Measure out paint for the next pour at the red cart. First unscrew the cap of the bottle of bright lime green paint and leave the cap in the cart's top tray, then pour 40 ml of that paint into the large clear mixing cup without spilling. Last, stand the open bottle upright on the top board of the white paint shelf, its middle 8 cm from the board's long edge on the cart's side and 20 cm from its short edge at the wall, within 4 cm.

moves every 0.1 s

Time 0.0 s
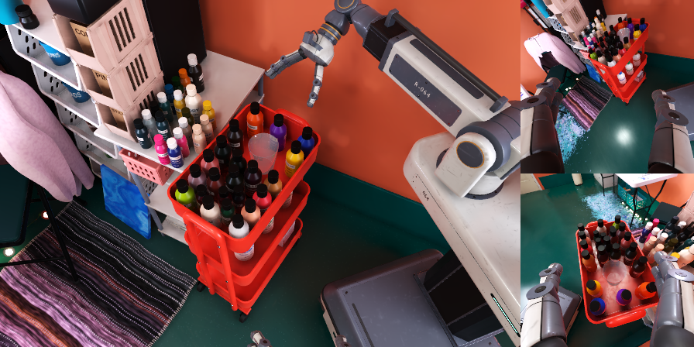C557 R522680437442560445432502574126t500425646i512574647m488574647e571644450 L518659276471557577593537508126t500575645i512426647m488426647e557629240

R501499500t500501500i500499500m500499500 L501499500t500499500i500501500m500501500
R496502498501500498500t500509500i500491500m500491500 L496501504501500500500t500491500i500509500m500509500
R487507496501499495500t500512500i500488500m500488500 L490503511503499501500t500488500i500512500m500512500
R477512493502498490500t500511500i500489500m500489500 L482507520505498501500t500489500i500511500m500511500
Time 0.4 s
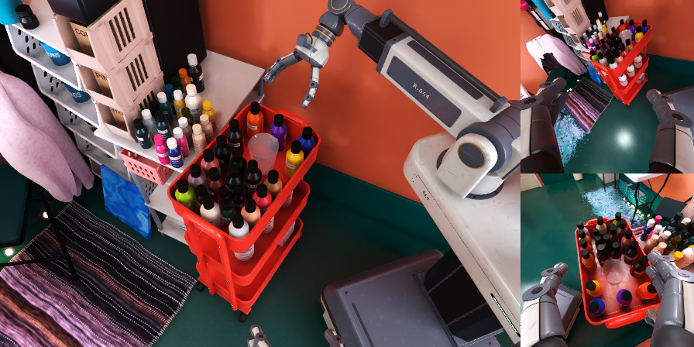C557 R518682436446563445432505573111t500435646i512563647m488563647e568644449 L515661279470554578592537510112t500565646i512436647m488436647e556630241

R469517490504498487500t500508499i500490499m500490499 L475509529507498501500t500492500i500511500m500511500
R463519486506498486500t500506500i500489500m500489500 L471511534508498500500t500493500i500511500m500511500
R460520484507498485500t500506500i500489500m500489500 L470513537509497500500t500494500i500511500m500511500
R458520481509499486500t500506500i500488500m500488500 L471514539510496500500t500494500i500504500m500504500
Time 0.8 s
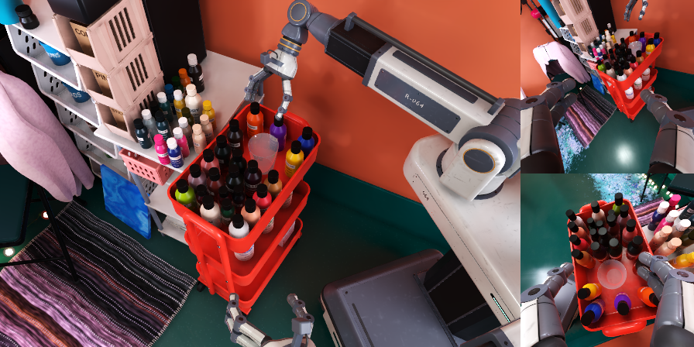C557 R502692431463578450431513571090t500443646i512551647m488551647e546644445 L502666295467545583592535518091t500557646i512449647m488449647e546639251

R458518479510499487500t500507500i500489500m500489500 L472515541510496499500t500494500i500504500m500504500
R459516477510499488500t500508500i500489500m500489500 L474516541509496499500t500493500i500504500m500504500
R459515475511499490500t500508500i500488500m500488500 L476517542509496498500t500495500i500508500m500508500
R460513473512499492500t500509500i500495500m500495500 L478519542509495497500t500500499i500502500m500502500
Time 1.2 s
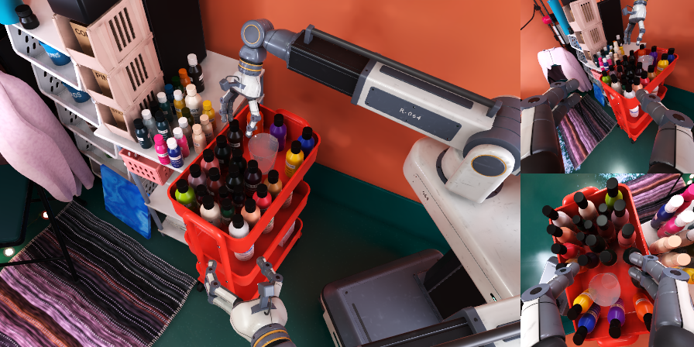C557 R484700421479590463432514572068t500452646i512537647m488537647e521645433 L490674314464534587592529527079t500550646i512454647m488454647e538650264

R461511471512499493500t500509500i500495500m500495500 L480520542509495496500t500500499
R462509470512499494500t500509500i500497500m500497500 L482521543509495496500t500489500i500508500m500508500
R462508468512499495500i500499500m500499500 L483523543508494495500t500498500i500499500m500499500
R463507466512499497500t500508499i500492499m500492499 L486524543508494494500
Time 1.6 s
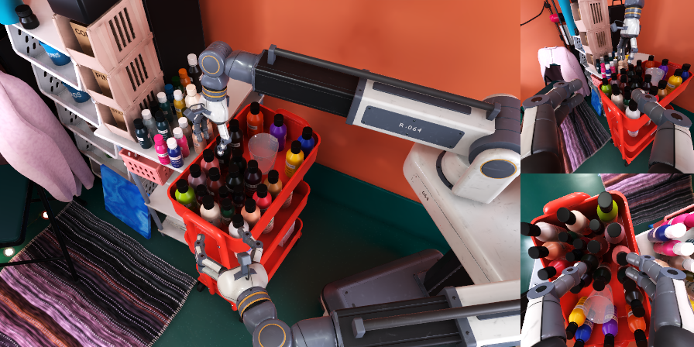C557 R467705408488597480432507573056t500462646i512535647m488535647e500645415 L482684333459526588591518537072t500545646i512456647m488456647e532663279

R465505464512499498500t500503500i500498500m500498500 L489526543508494494500
R468503464511499499500t500508499i500494499m500494499 L491527541507494493500
R471502465511498500500t500501500i500502500m500502500 L493527538506495493500
R476501470509498501500 L496523532505496494500
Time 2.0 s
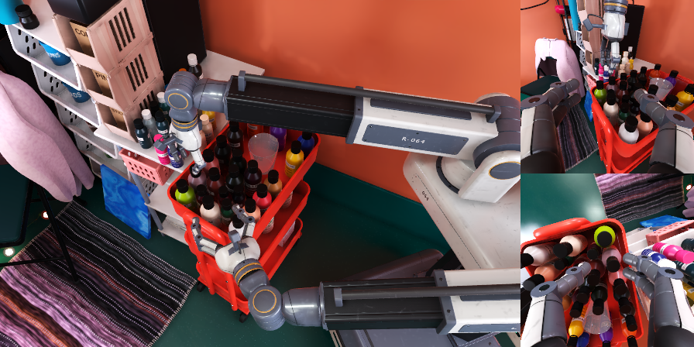C557 R452707393490599496430496572046t500467645i512531646m488531646e485646394 L478696350455521587589505545078t500548645i512453647m488453647e530675294

R482500477506499501500 L498517524504496495500
R490499486504500501500 L500510515
R497499493 L500503506
hold
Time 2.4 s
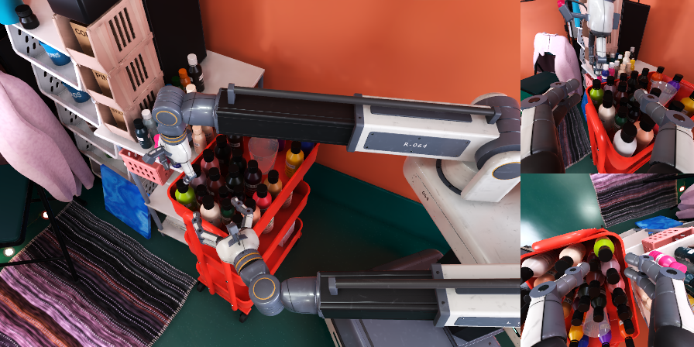C557 R448708388490599501430492571049t500466645i512533646m488533646e480646385 L477700356453521586588500548078t500548645i512453647m488453647e530681301

hold
R501498500
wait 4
R502497500 L502498500
R502496500 L503497500
hold
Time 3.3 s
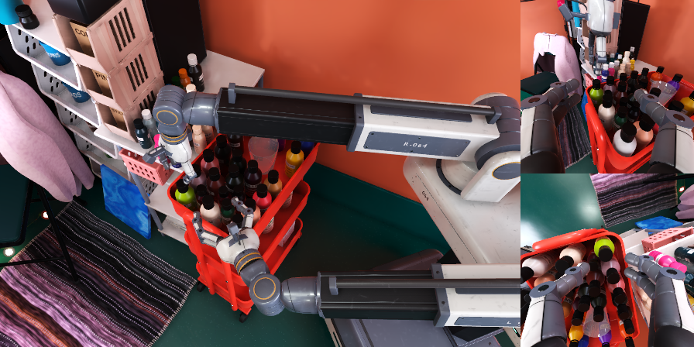C557 R448707389489599501430492571049t500466645i512533646m488533646e480646385 L477700356453521586588500548078t500548645i512453647m488453647e530680301

hold
hold
R502509500
R502519500
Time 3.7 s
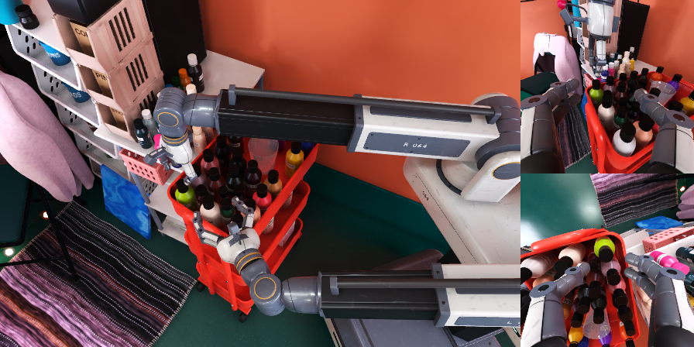C557 R449710389490599501430492571049t500466645i512533646m488533646e480647385 L478699356453521586588500548078t500548645i512453647m488453647e530680301

R502525500
R502526500
R502522500
R502515500
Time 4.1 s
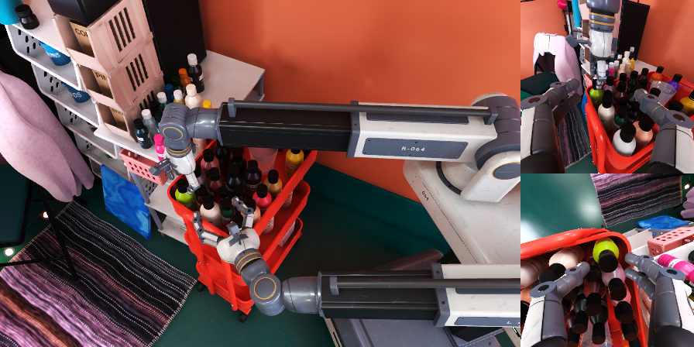C557 R449721389490599501430492571049t500466645i512533646m488533646e480657386 L478700356453521586588500548078t500548645i512453647m488453647e530680301

R501507500
hold
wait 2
Rt500505500i500495500m500495500
hold
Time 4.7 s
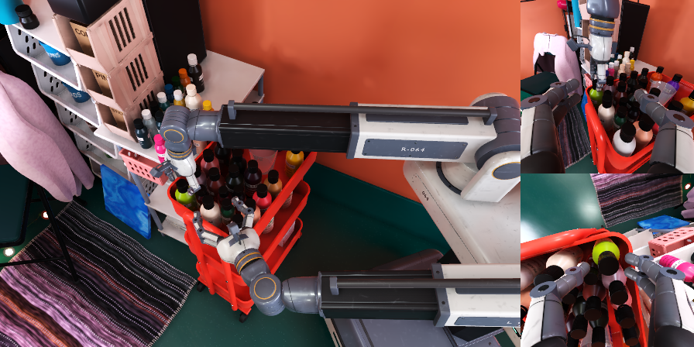C557 R449722389490599501430492571048t500467645i512532646m488532646e480659386 L478700356453521586588500548078t500548645i512453647m488453647e530680301

Rt500505500i500495500m500495500
Rt500505500i500495500m500495500
Rt500505500i500495500m500495500
Rt500505500i500495500m500495500
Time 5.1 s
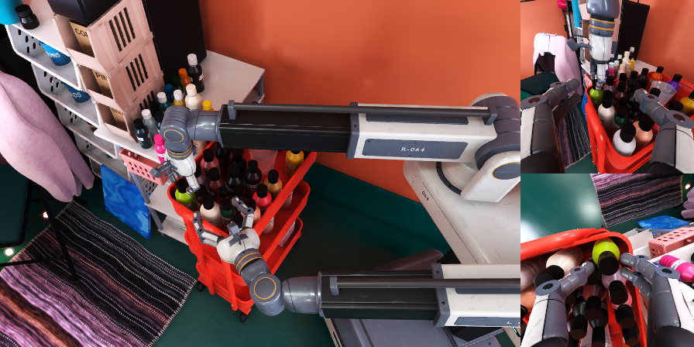C557 R449722389489599501430492571035t500474645i512526646m488526646e480659386 L478700356453521586588500548078t500548645i512453647m488453647e530680301

Rt500505500i500495500m500495500
Rt500505500i500495500m500495500
Rt500505500i500495500m500495500
Rt500505500i500499500m500495500
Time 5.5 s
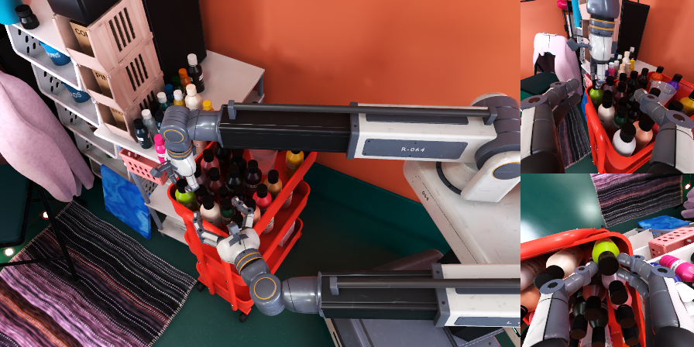C557 R449722389489599501430492571024t500479646i512521647m488520646e480659386 L478700356453521586588500548078t500548645i512453647m488453647e530680301

Rt500499500m500495500
Rt500499500m500495500
Rt500512495i500490497m500492497
R501499499t500525489i500482493m500485493
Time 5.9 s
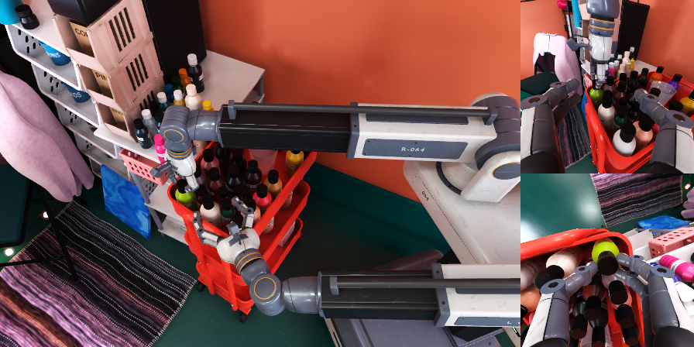C557 R449722389490599501430492571021t500480645i512520646m488516646e480659386 L478700356453521586588500548078t500548645i512453647m488453647e530680301

Rt500525489i500482494
Ri500482493m500486494
R501494500
R501488500i500481493
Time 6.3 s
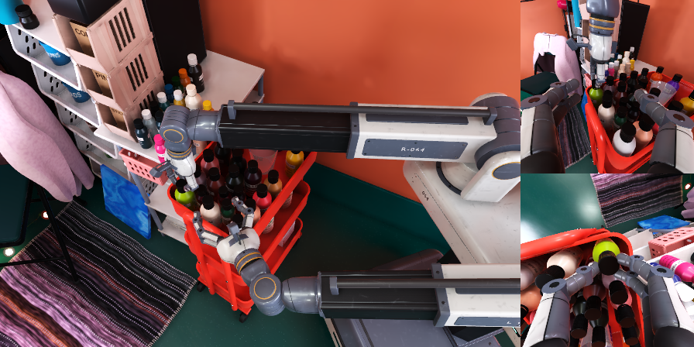C557 R449721389490599501430492571019t500482645i512520646m488515646e480658385 L478700356453521586588500548078t500548645i512453647m488453647e530680301

R501479500500506500500
R502471499500516500500
R502463499500527500500t500524488i500479491m500483493
R501458499500538500500t500527486i500476490m500481492
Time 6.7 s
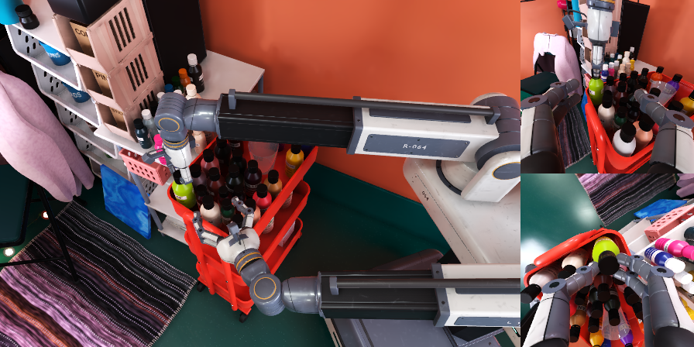C557 R449709389490599504455492589018t500482645i512520646m488515646e480649384 L478700356453521586588500548078t500548645i512453647m488453647e530680301

R501456499500545500500t500530484i500474489m500479491
R501455499500547500500
R502456499500547500500
R503458498499547500500
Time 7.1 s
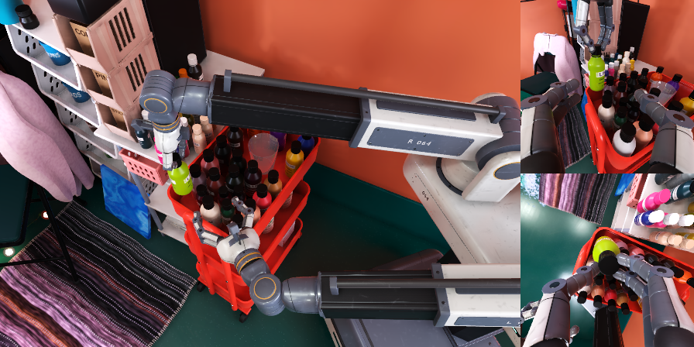C557 R449691388495599509523492597018t500483644i512520646m488515645e478633381 L478700356453521586588500548078t500548645i512453647m488453647e530680301

R510467495499547500500
R519480490500547499500
R526489487500547499500 L499500505
R527491487500547500500 L494502514
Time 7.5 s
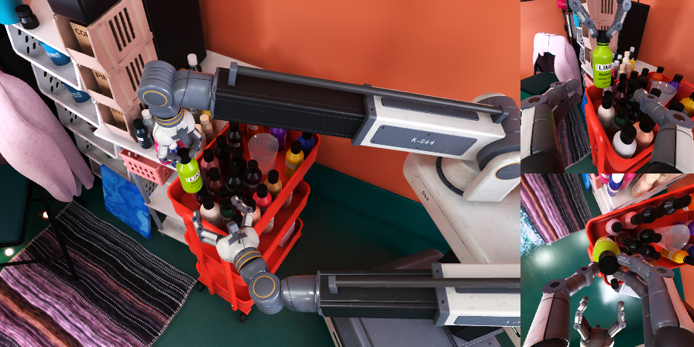C557 R457683384502599510580492559018t500483644i512520646m488515645e480626377 L477700357453521586588500548078t500548645i512453647m488453647e530680301

R525491489500542500500 L488505525
R520493491500534500500 L482507534
R514495493499523500500 L481508537
R507496497499511500500 L483507534
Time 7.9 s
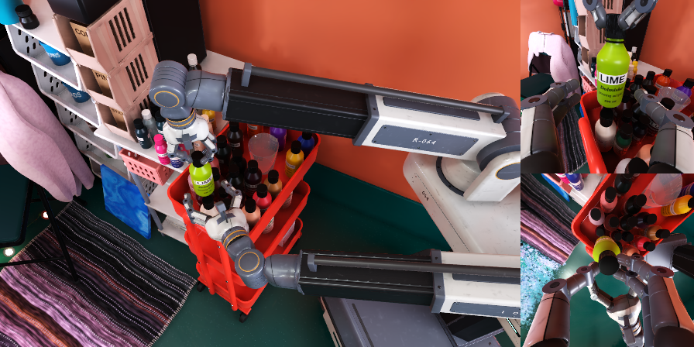C557 R464681381506600508598493519017t500483644i512520646m488515645e486624375 L469704372453521586588500548078t500548645i512453647m488453647e522684313

L487505527500499500500
R501498500500500499500 L491503520
L495501512
hold
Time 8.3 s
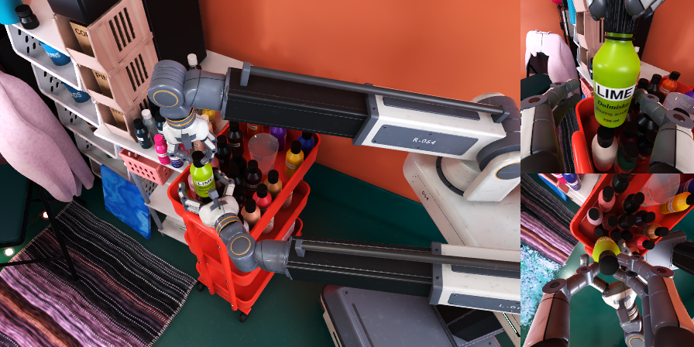C557 R464681381507599508598492518017t500483644i512520646m488515645e485624375 L465706380453521586588500548078t500548645i512453647m488453647e517686321

L501499500
hold
L501498500
hold
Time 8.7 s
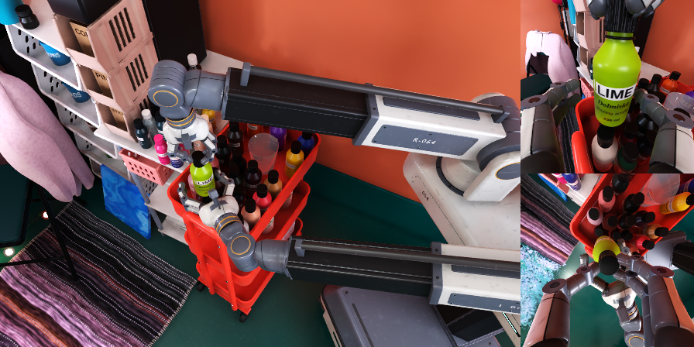C557 R464681381507599508598492518017t500483644i512520646m488515645e485624375 L465706380453521586588500548078t500548645i512453647m488453647e517686321

Rt500529485i500473488
hold
hold
L502498500t500495500i500504500m500504500
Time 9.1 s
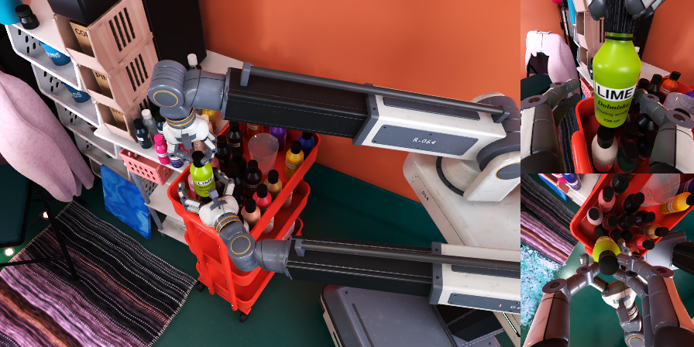C557 R464681381507599508598492518017t500483644i512520646m488514645e485624375 L465706380453521586588500548078t500548645i512453647m488453647e517686321

L503498500
L503498500i500504500m500504500
L503498500t500496500i500505500m500505500
Lt500496500i500505500m500505500
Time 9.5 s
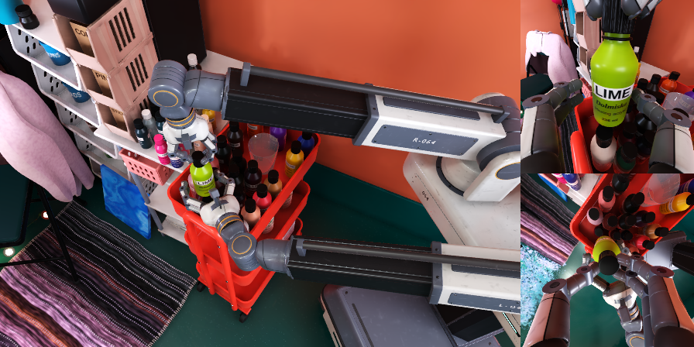C557 R464681381507599508598492518017t500483644i512520646m488514645e485624375 L466706380453521586588500548067t500543645i512458647m488458647e518686321

Lt500495500i500505500m500505500
Lt500495500i500505500m500505500
Lt500495500i500505500m500505500
Lt500501500i500505500m500505500
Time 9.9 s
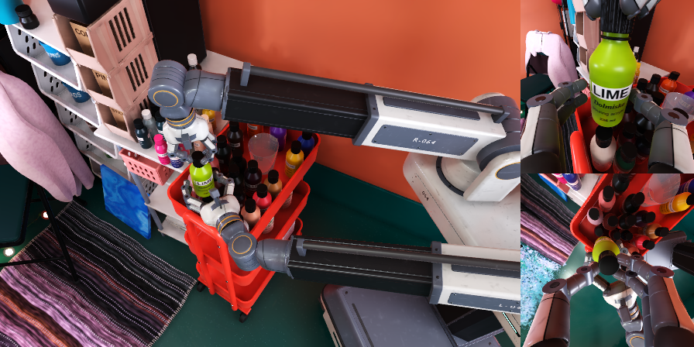C557 R464681381507599508598492518017t500483644i512520646m488514645e485624375 L466706380453521586588500548057t500538646i512464647m488464647e518686322

Lt500501500i500505500m500505500
Li500505500m500505500
Li500506500m500506500
Li500506500m500506500
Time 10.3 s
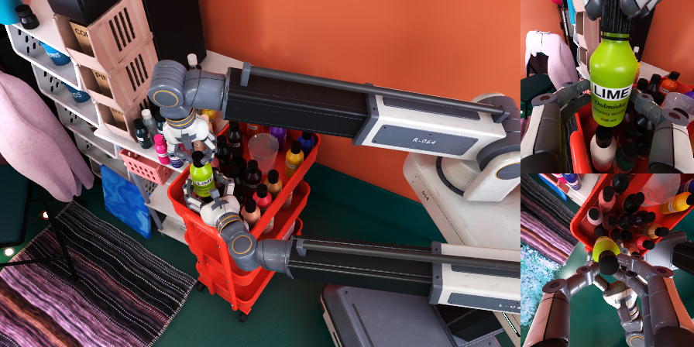C557 R464681381507599508598492518017t500483644i512520646m488514645e485624375 L466706380453521586588500548053t500540645i512470647m488470647e518686321

Li500506500m500506500
Li500506500m500506500
Lt500493499i500505498m500505498
Lt500478496i500513496m500513496
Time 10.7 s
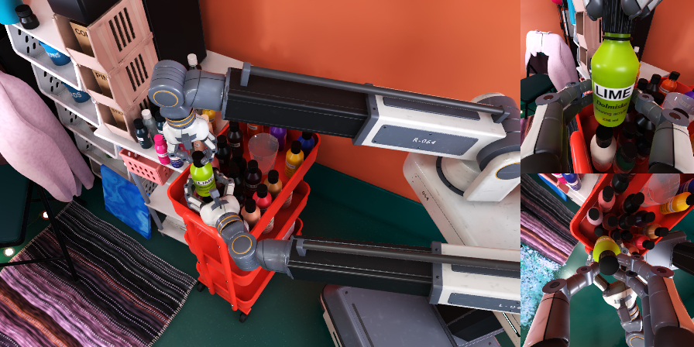C557 R464681381507599508598492518017t500483644i512520646m488514645e485624375 L466706380453521586588500548050t500540645i512473647m488474647e518686321

Lt500466490i500522492m500521492
Lt500464488i500525491m500524491
Li500526491m500526491
R501497500501498500500
R502497499501488501500
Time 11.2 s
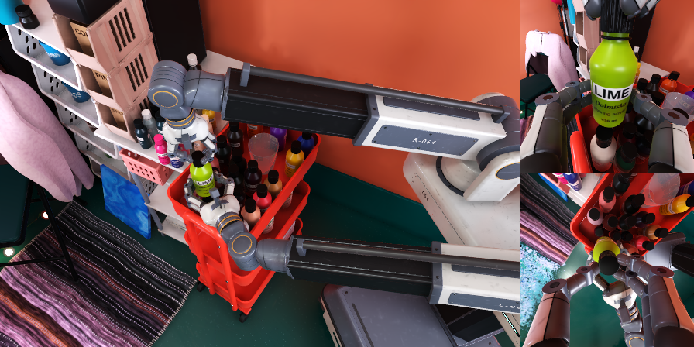C557 R464681381507599509597492521017t500483644i512520646m488514645e485624375 L466706380453521586588500548047t500537645i512473647m488473646e518686322

R503497499500476501500
R504497499500462500500
R504498500500452500500
R504498500500447500500
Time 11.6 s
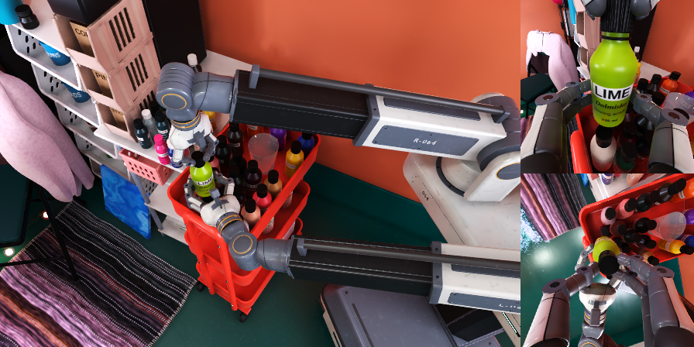C557 R465681381501599510568492572017t500483644i512520646m488514645e489624374 L466706380452521585587500549047t500537645i512474647m488474646e518686322

R504497501501446501500
R504497501501446501500
R504497502500446500500
R503497502500446500500
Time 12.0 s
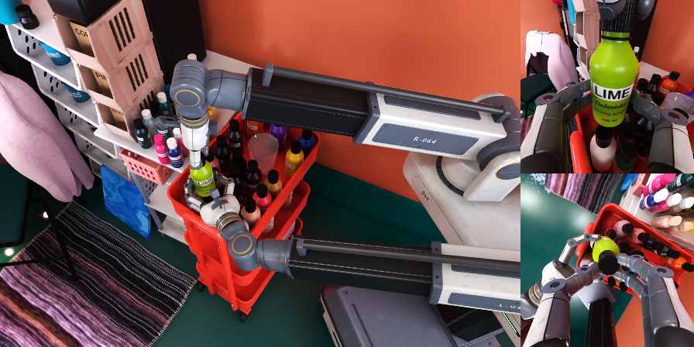C557 R466681381493600507495492600017t500483644i512520646m488514645e495624375 L466706380453521586588500548047t500537645i512474647m488474646e518686322

R502497503501446501500
R502497503501446501500
R501497503501446500500i500472487m500482492
R500497502501446500500
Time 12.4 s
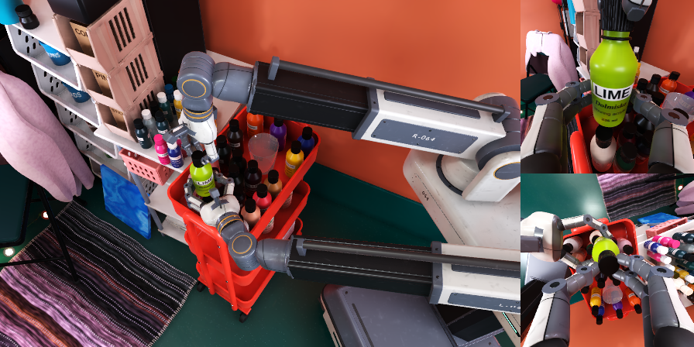C557 R466681382490599500424492565017t500483644i512520646m488514645e497624380 L466706380453521586588500548047t500537645i512473647m488474646e518686322

R500497502500446501500
R500497503500447501500
R499498502501447501500
R499498501501446500500
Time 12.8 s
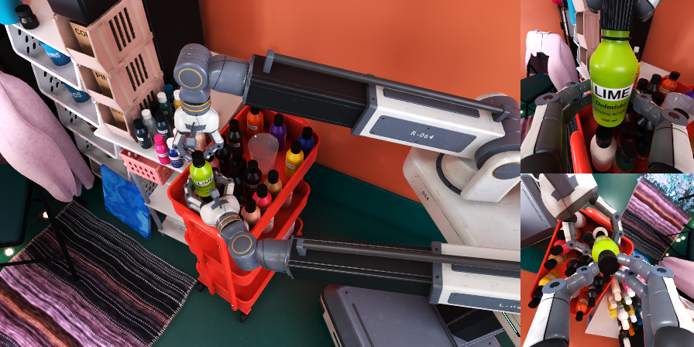C557 R465681383493599493401492490017t500483644i512520646m488514645e495624384 L466706380453521585588500548047t500537645i512474647m488474646e518686322

R499497501501446500500
R498497500500446501500
R499497499500446501500
R499497499500446500500
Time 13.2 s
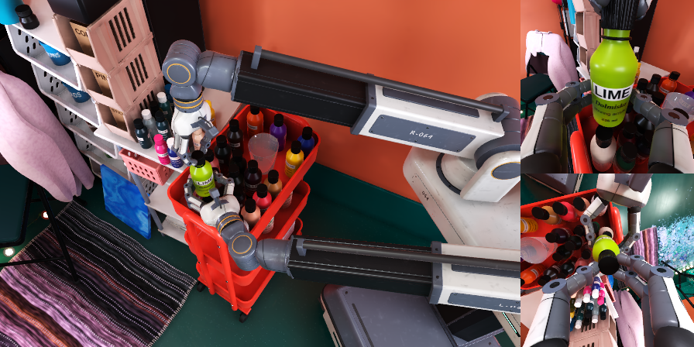C557 R464681383500599490439492421017t500483644i512520646m488514645e490623387 L466706380453521586588500548047t500537645i512474647m488474646e518686322

R499497498501447500500
R499497498501447501500
R500498497500446501500
R500498497500446500500
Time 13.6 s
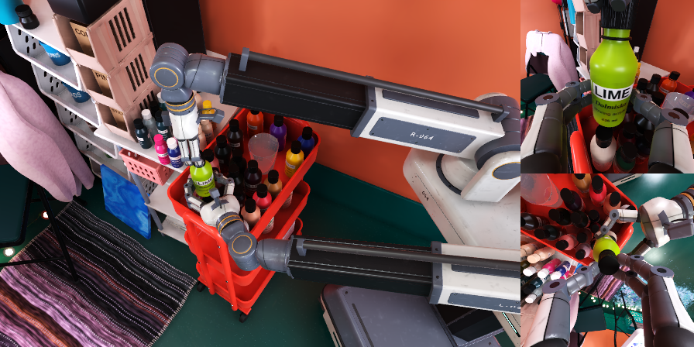C557 R464681382508599493514492401017t500483644i512520646m488514645e485623385 L466706380453521586588500548047t500537645i512474647m488474646e518686322

R500497497501447500500
R501497496501447500500
R502498497500446500500
R503498497500446501500
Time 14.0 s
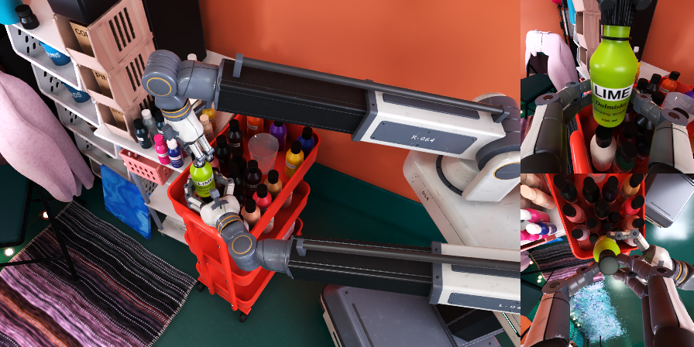C557 R464680382511599501581492442017t500483644i512520646m488514645e482623380 L466706380453521586588500548047t500537645i512474647m488474646e518686322

R503498497500450501500
R502495498501469500500
R502492499500489500500
R502488500
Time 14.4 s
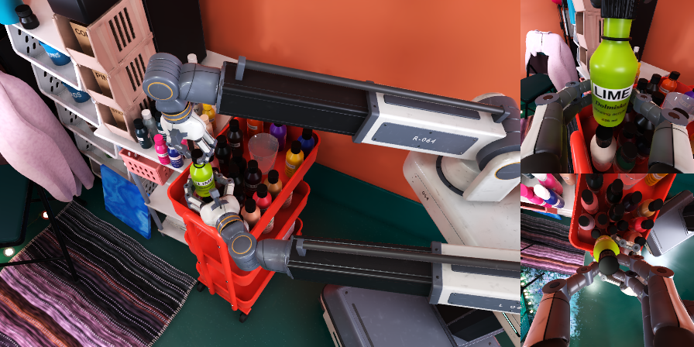C557 R464678381510599504597492476017t500483644i512520646m488514645e483622377 L466706380453521586588500548047t500537645i512474647m488474646e518686322

R502485500
R501482500
R501481500
R502486500
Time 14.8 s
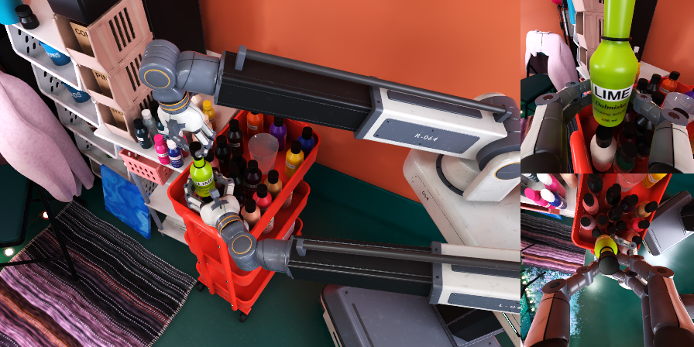C557 R464672381509599504597492476017t500483644i512520646m488514645e483616377 L466706380453521586588500548047t500537645i512474647m488474646e518686321

hold
hold
hold
R503499508501517501500
R505499517502536502500t500528486i500472486
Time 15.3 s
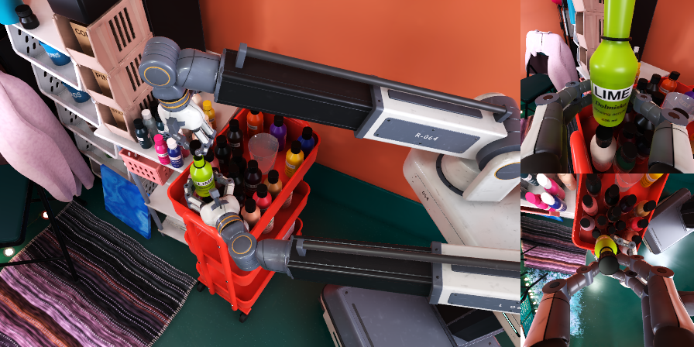C557 R464671382509599504594493466017t500483644i512520646m488514645e484615379 L466706380453521586588500548047t500537645i512474647m488474646e518686322

R506500522502546502500
R507501522502549502500
R507502523502550501500
R508502523502551501500
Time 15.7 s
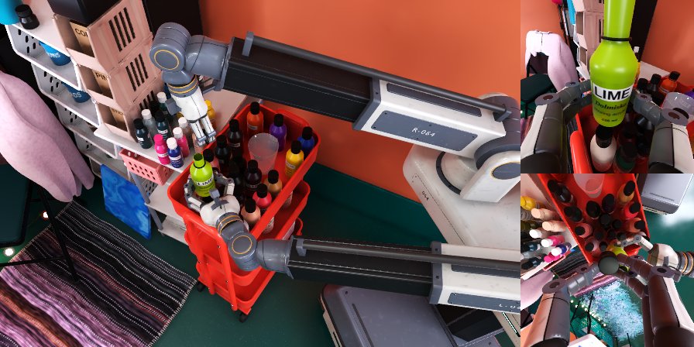C557 R467672392508600501548497413017t500482645i512520646m488514645e486616388 L466706380453521586588500548047t500537645i512474647m488474646e518686321

R508503523502551501500
R509504523502551501500
R510505522501551500500
R510506522501552500500
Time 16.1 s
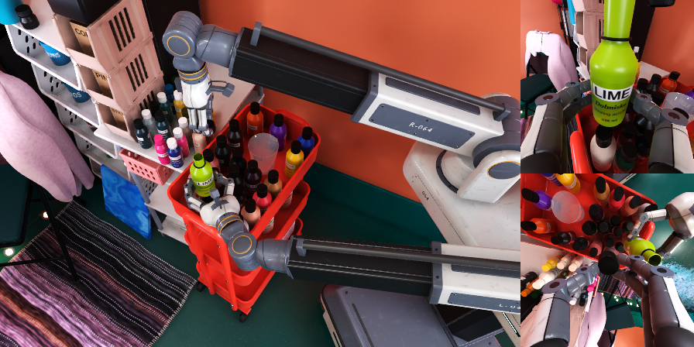C557 R470675402507600498474500404017t500482645i512520646m488514645e490618399 L466706380453521586588500548047t500537645i512474647m488474646e518686321

R510507522501552500500
R511508522501551499500
R511509522501551499500
R511510521500551499500
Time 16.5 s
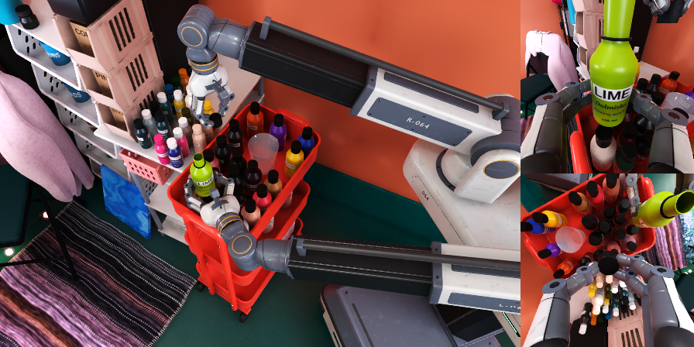C557 R474679412505600495414502450017t500482645i512520646m488514645e495622408 L466706380453521586588500548047t500537645i512474647m488474646e518686321

R512510520500551499500
R513511520500551498500
R513512519500551498500
R513514520499551498500
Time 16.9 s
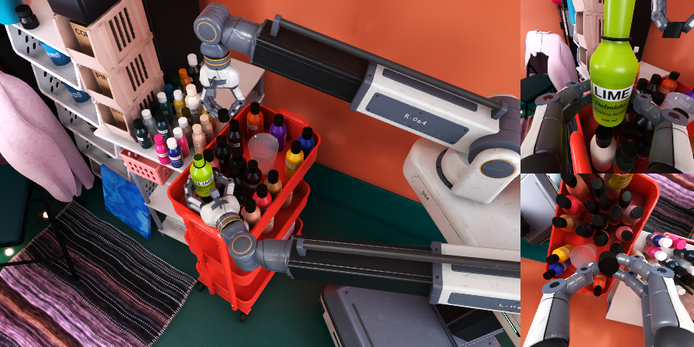C557 R479685421502600492403504524017t500482645i512520646m488514645e501627417 L466706380453521586588500548047t500537645i512474647m488474646e518686321

R514514520499551497500
R514515519499551497500
R514516518499551497500
R514517518498551497500
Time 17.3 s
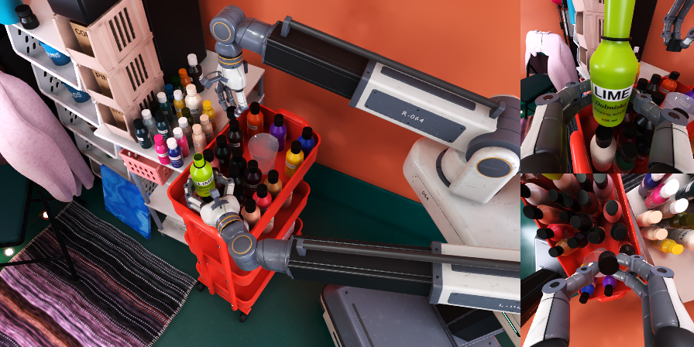C557 R484693429500599490447509585017t500482645i512520646m488514645e507634425 L466706380453521586588500548047t500537645i512474647m488474646e518686321

R514518518498551497500
R515519517498551496500
R516519516497551496500
R516520516497549496500
